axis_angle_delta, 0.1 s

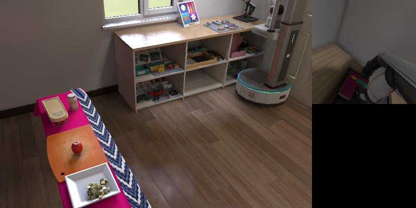R 703 -251 44, 3 0 -100, 9 -100 0, 35, tips 22 37 177, 33 94 178, 9 93 178, -14 60 79, -31 60 72. Base. Camera -2009 2562 1005, 74 -39 -54, -46 -89 1

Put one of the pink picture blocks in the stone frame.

position: 0.0 0.0 0.0; rotation: 0.33 -0.94 0.00 0.7; gripper: 2.1; thumb: 0.0 0.1 0.0; index: 0.0 0.1 0.0; middle: 0.0 -0.1 0.0; ring: 0.0 0.0 0.0; little: 0.0 0.0 0.0
base: 0.0 0.0 0.0
